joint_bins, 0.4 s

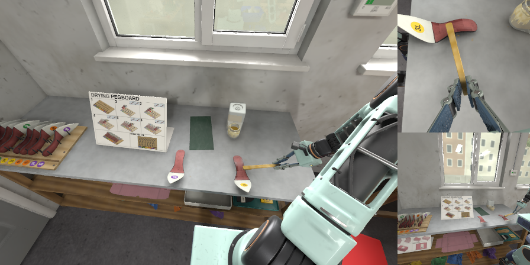R joints 41 51 0 102 36 44 9, 440 -204 56, 14 43 -89, 97 14 22, 13. Torso joints 407. Base. Head 6 49. Camera -5 141 761, 66 7 -75, 10 -99 0

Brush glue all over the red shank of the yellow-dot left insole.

137 129 129 133 129 126 116 17 128 128 128 128 128 128
